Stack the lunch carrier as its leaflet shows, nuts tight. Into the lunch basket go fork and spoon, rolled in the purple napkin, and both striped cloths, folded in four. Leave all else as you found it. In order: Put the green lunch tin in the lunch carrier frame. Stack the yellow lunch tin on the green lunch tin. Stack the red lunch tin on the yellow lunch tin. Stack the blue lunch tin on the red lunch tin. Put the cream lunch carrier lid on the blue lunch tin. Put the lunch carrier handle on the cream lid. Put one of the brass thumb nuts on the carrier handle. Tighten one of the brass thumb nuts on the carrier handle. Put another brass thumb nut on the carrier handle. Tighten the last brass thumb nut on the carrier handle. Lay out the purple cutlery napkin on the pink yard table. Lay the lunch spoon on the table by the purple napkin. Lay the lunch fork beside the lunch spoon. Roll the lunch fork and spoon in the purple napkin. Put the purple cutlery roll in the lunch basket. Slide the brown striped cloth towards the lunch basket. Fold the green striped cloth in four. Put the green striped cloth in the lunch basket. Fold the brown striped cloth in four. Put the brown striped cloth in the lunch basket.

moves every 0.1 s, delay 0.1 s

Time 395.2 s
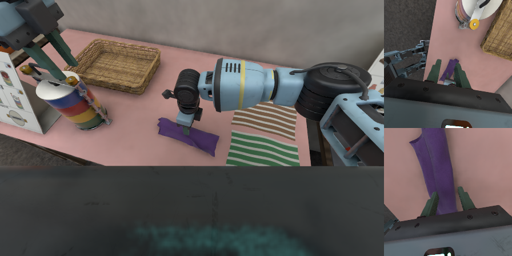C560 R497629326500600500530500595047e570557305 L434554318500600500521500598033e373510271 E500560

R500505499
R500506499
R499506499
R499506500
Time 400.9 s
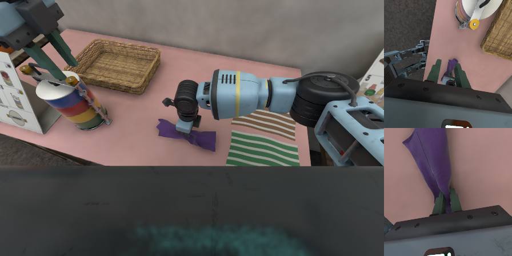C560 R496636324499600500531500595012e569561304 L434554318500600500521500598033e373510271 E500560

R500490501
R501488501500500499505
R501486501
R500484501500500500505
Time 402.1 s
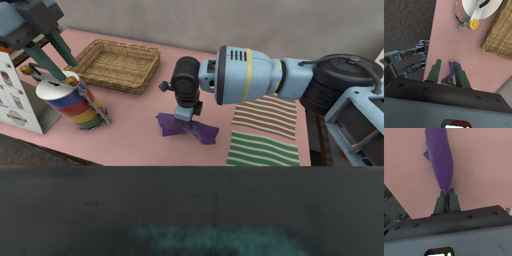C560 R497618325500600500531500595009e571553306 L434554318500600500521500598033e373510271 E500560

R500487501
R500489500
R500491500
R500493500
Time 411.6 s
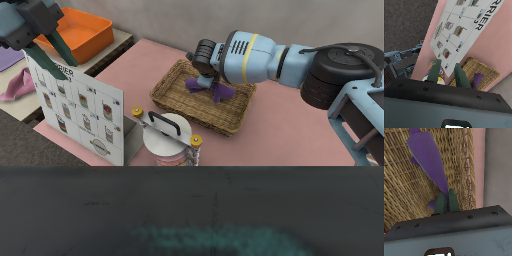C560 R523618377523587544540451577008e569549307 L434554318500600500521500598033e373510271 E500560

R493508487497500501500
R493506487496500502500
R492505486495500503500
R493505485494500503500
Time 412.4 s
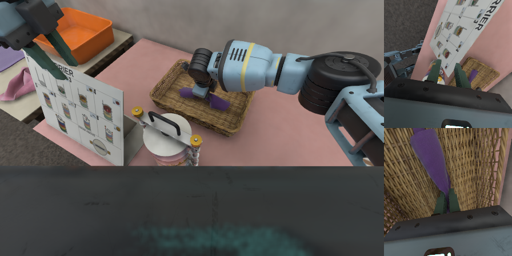C560 R516624365517593532543464583008e570552306 L434554318500600500521500598033e373510271 E500560

R492504485491500504500e501501500
R492505484491500505500e500502500
R492505485491500505500e501504499
R493504486490500505500
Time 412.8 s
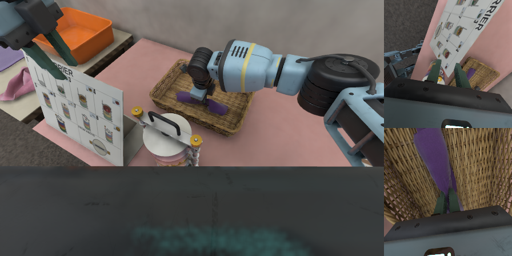C560 R513626358510598519545478586008e570553306 L434553318500600500521500598033e373510271 E500560

R494506486490500505500
R494503490492500504500
R496503492493500504500
R496503494495500503500
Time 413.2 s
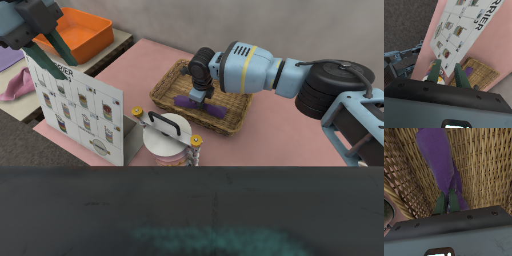C560 R510628352503600506546493588008e570556305 L434553318500600500521500598033e373510271 E500560

R498502496496500502500
R499501498
hold
hold
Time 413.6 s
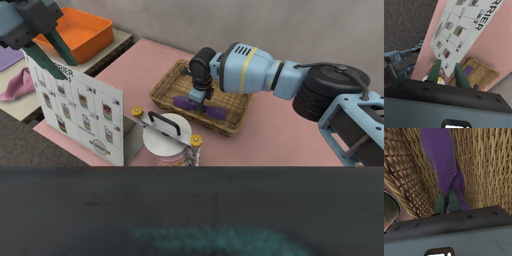C560 R509629350500600500547501588008e569557305 L434553318500600500521500598033e373510271 E500560

hold
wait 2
R499501499500501500500
R498502497500503500500
R498504496500503500500
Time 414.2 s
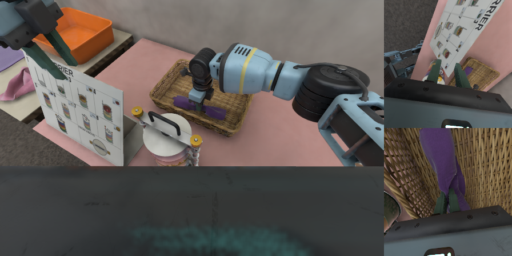C560 R509629350500600500548500588008e569557305 L434553318500600500521500598033e373510271 E500560

R498504496500503500500
R498504496500504500500
R498504496500504500500
R500500500500500500500
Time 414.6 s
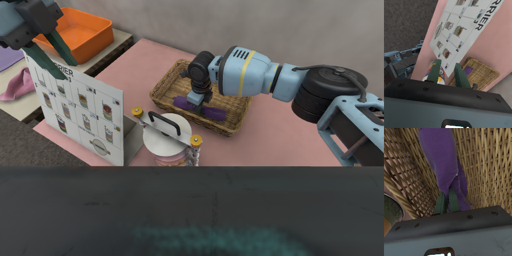C560 R508630348500600500553500585008e569558305 L434553318500600500521500598033e373510271 E500560

R502499501500499500500
R501500501
hold
hold
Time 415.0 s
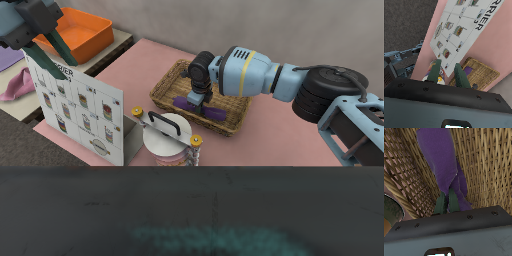C560 R508630348500600500552500585008e570558305 L434553318500600500521500598033e373510271 E500560

hold
hold
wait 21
R500500500500500500510
R501500500500501500508
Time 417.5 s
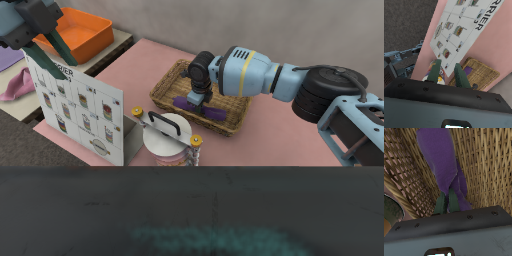C560 R508630349500600500552500585008e570558305 L434553318500600500521500598033e373510271 E500560

hold
hold
R500500500500500500511
hold
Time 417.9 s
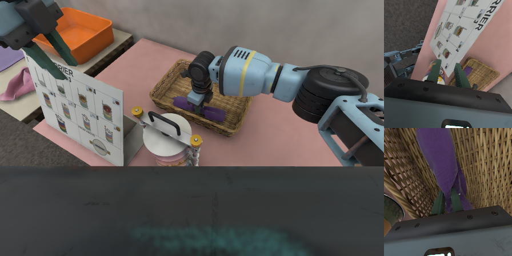C560 R508630349500600500553500585016e570558305 L434553318500600500521500598033e373510271 E500560

R500500500500500500512
R500498500
R500496500
R500490500
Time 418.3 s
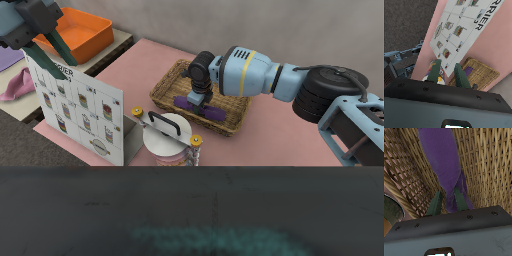C560 R508630348500600500553500585030e570558305 L434553318500600500521500598033e373510271 E500560

R500483500
R501476500
R502470499
R507467497
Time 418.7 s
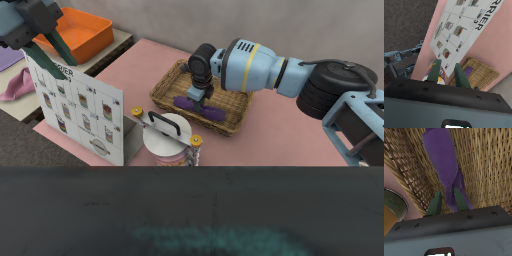C560 R508623348500600501553500585030e572555305 L434553318500600500521500598033e373510271 E500560

R514466495
R521469491e525481498
R526471487
R531476483
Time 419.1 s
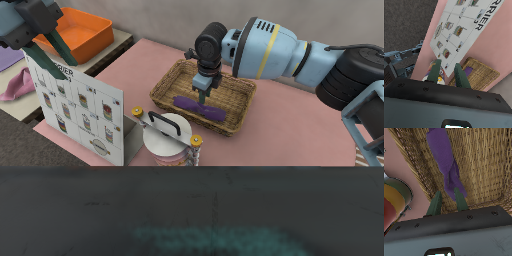C560 R514608346500600501553500585030e580547305 L434553318500600500521500598033e373510271 E500560

R534482481
R532486482
R528491484
R518495489
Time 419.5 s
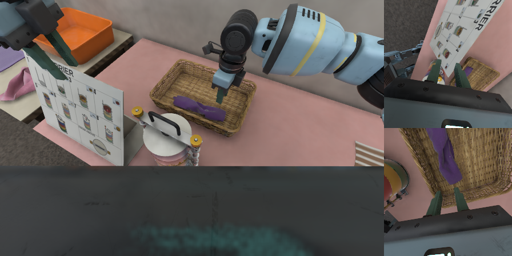C560 R528600338500600501553500585030e596543301 L434554318500600500521500598033e373510271 E500560

R508498495
hold
hold
hold
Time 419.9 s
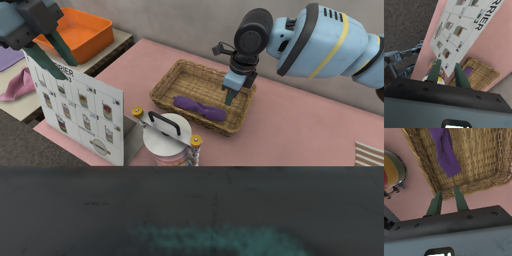C560 R533598335500600500553500585030e601543298 L434554318500600500521500598033e373510271 E500560

B500499499
B499496496
B497493493
B496489489
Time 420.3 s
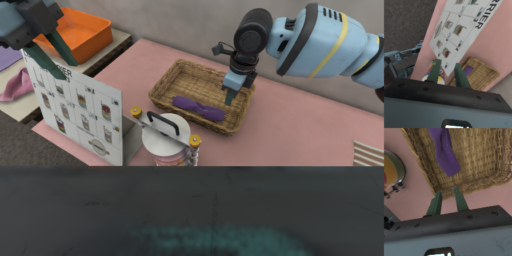C560 R533598335500600500553500585030e601543298 L434554318500600500521500598033e373510271 E500560

B494485486
B493482482
B492479479
R500500500 B491476476
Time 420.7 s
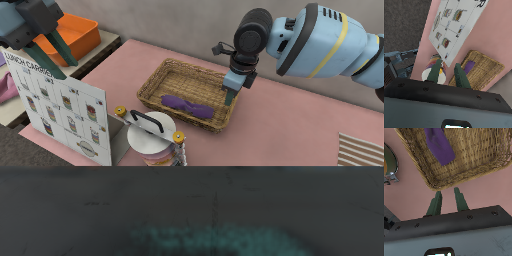C560 R533598336500600500553500585030e599543299 L434554318500600500521500598033e371510270 E500560

B490474474
B489472471
B488469468
B487467467
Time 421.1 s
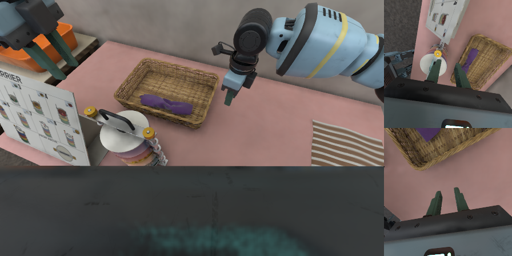C560 R533598336500600500553500585030e598543300 L434554318500600500521500598033e371510270 E500560

B486465466
B486464464
B485464463
B485463462
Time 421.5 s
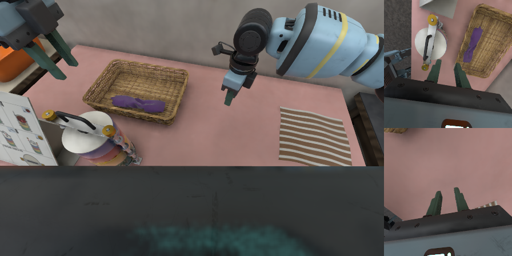C560 R533598336500600500553500585030e597543300 L434553318500600500521500598033e370510270 E500560

B485462461
B485462461
B485463462
B485463463
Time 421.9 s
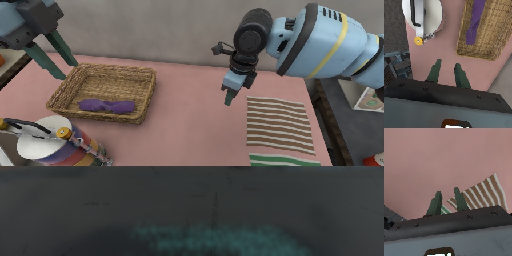C560 R532598336500600500553500585030e597543300 L433553318500600500521500598033e370510270 E500560

B486464465
B487466466
B487468467
B488470469
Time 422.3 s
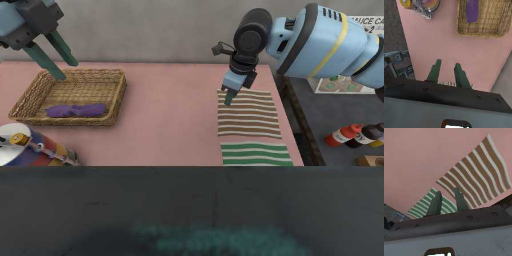C560 R532598336499600500553500585030e597543300 L433553318500600500521500598033e370510270 E500560

B489472472
B490474474
B491477477
B493480480
